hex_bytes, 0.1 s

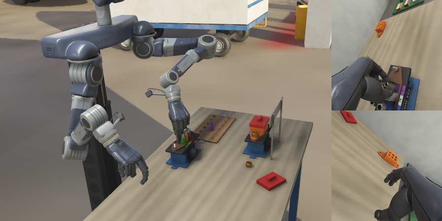R -156 661 979, 0 100 0, 88 0 -47, 69, tips 15 5 125, 24 88 126, 6 89 126, -10 40 66, -21 39 60. L 0 688 1322, 1 100 -1, -29 1 96, 4, tips 15 -33 124, 16 -60 126, 7 -44 66, -10 -42 59, -21 -40 53. Base. Camera 1668, -3 40 92, 100 7 0

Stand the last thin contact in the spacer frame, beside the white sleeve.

8008008008008008004708008008008008008008008008008008008008008008008027FD7C4800800800D9680081B8007FF7E17FF80080C81980180180D7FD80681A800800800
